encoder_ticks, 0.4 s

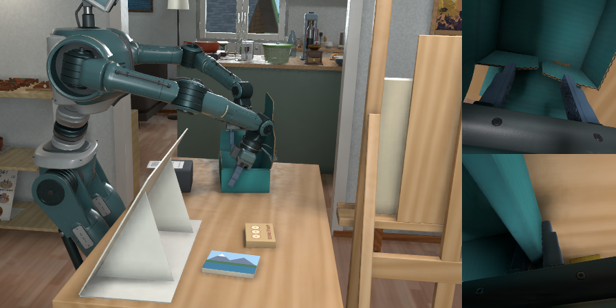R joints 79 11 -108 53 -70 87 -142, 477 -96 37, -43 -1 -90, 3 -100 0, 9. L joints 88 30 -108 82 95 -66 -38, 520 135 83, 1 -11 -99, -100 -3 -1, 57. Torso joints 408. Base. Camera 414 -1687 590, 4 96 -28, 100 -3 2
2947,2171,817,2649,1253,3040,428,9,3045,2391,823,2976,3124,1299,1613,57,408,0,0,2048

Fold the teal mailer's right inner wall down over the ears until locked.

2913,2147,809,2597,1243,3027,397,7,3042,2386,823,2965,3128,1297,1606,57,407,0,0,2048
